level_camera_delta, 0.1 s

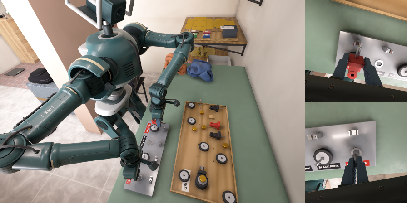R -112 627 240, -1 100 0, -14 0 -99, 5. L -7 606 488, 0 100 0, -26 0 -96, 33. Base. Camera 703, -5 68 73, 100 7 0

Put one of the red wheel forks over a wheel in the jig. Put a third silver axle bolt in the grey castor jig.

R500510499501501500495 L500507501500500500487
